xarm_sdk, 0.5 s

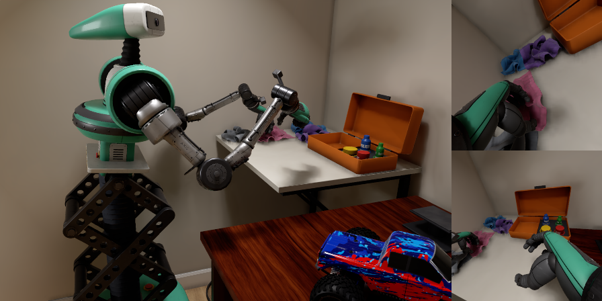R 580 -132 181, 2 71 -71, 100 -2 0, 57, tips 15 11 125, 24 83 125, 6 83 126, -10 40 66, -22 39 60. L 660 224 47, 2 1 -100, -97 -25 -2, 39, tips 15 -20 124, 21 -74 125, 4 -74 125, -13 -74 122, -28 -76 109. Base. Camera -102 -1298 498, 33 89 -31, 94 -35 1
right.set_servo_cartesian([580.1, -131.5, 180.7, 179.6, -45.0, 88.8])
right.set_gripper_position(506)
right.move_thumb(14.8, 10.7, 124.5)
right.move_index(23.9, 82.8, 125.5)
right.move_middle(6.1, 83.0, 125.7)
right.move_ring(-10.2, 40.3, 66.1)
right.move_little(-21.6, 38.7, 59.6)
left.set_servo_cartesian([659.9, 223.8, 46.8, -178.7, 0.2, -75.8])
left.set_gripper_position(343)
left.move_thumb(15.2, -19.9, 124.4)
left.move_index(20.7, -73.6, 125.1)
left.move_middle(3.8, -73.8, 125.1)
left.move_ring(-12.5, -73.9, 121.8)
left.move_little(-27.9, -75.8, 109.2)
base.move(0.0, 0.0, 0.0)

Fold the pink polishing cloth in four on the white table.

right.set_servo_cartesian([580.1, -131.5, 180.6, 179.6, -45.0, 88.8])
right.set_gripper_position(510)
right.move_thumb(14.7, 10.8, 124.6)
right.move_index(23.9, 83.3, 125.5)
right.move_middle(6.1, 83.2, 125.7)
right.move_ring(-10.2, 40.3, 66.2)
right.move_little(-21.4, 38.7, 59.6)
left.set_servo_cartesian([655.2, 223.6, 46.9, -178.9, 0.2, -75.8])
left.move_thumb(15.4, -20.0, 123.8)
left.move_index(20.7, -73.7, 125.1)
left.move_middle(3.7, -73.6, 125.0)
left.move_ring(-12.5, -74.0, 121.8)
left.move_little(-27.8, -75.9, 109.2)
base.move(-0.1, 0.0, 0.0)
